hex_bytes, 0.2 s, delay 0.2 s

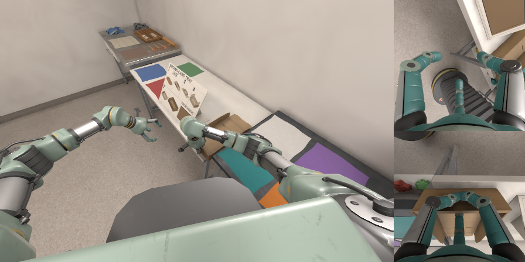R 12 657 384, 17 98 12, -13 -10 99, 3, tips 0 -5 145, 6 2 146, -14 8 147. L -244 596 458, 42 85 31, 69 -53 50, 76, tips 0 46 147, 40 -23 147, -40 -23 147. Base. Head -10 52. Camera 1500, 0 79 61, 100 0 0

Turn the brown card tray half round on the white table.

80F8397B57F180181FC64800800800800800800800800800800800800800800800771800800800800800800800800800800800800800800
